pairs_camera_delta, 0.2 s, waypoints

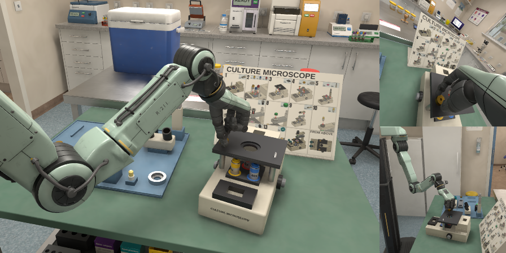R 95 30 815, -1 89 46, 81 -27 53, 0, tips 4 44 149, 34 68 150, 8 54 84, -14 51 74. Camera 561, 3 -89 -45

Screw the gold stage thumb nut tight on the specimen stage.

position x=+0 y=+0 z=+0 rotation rx=+0.0 ry=+0.0 rz=+0.0 thumb thumb_x=+13 thumb_y=+6 thumb_z=-2 index index_x=-5 index_y=-7 index_z=-4 middle middle_x=+0 middle_y=+0 middle_z=+0 ring ring_x=+0 ring_y=+0 ring_z=+0
